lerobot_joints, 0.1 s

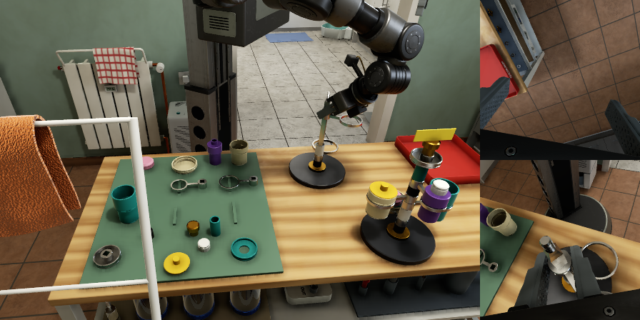R joints 100 30 -127 87 -71 55 163, 428 -253 207, -65 28 -70, 39 92 0, 25. L joints 129 25 -127 91 -72 35 150, 563 263 393, 0 0 -100, 0 100 0, 110. Torso joints 814. Base. Camera 636 -1102 647, -40 71 -58, 87 49 0
{"right_j1.pos": 100.3, "right_j2.pos": 29.7, "right_j3.pos": -127.2, "right_j4.pos": 86.6, "right_j5.pos": -70.7, "right_j6.pos": 55.0, "right_j7.pos": 163.1, "right_grip.pos": 22, "left_j1.pos": 129.2, "left_j2.pos": 25.0, "left_j3.pos": -127.0, "left_j4.pos": 90.8, "left_j5.pos": -71.5, "left_j6.pos": 34.7, "left_j7.pos": 149.8, "left_grip.pos": 100, "t1.pos": 813.7, "forward.pos": 0.0, "left.pos": 0.0, "turn_left.pos": 0.0}

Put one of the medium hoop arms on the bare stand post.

{"right_j1.pos": 94.7, "right_j2.pos": 28.5, "right_j3.pos": -127.6, "right_j4.pos": 82.7, "right_j5.pos": -68.3, "right_j6.pos": 52.1, "right_j7.pos": 161.7, "right_grip.pos": 0, "left_j1.pos": 129.2, "left_j2.pos": 25.1, "left_j3.pos": -127.0, "left_j4.pos": 90.8, "left_j5.pos": -71.5, "left_j6.pos": 34.7, "left_j7.pos": 149.8, "left_grip.pos": 100, "t1.pos": 813.8, "forward.pos": 0.0, "left.pos": 0.0, "turn_left.pos": 0.0}
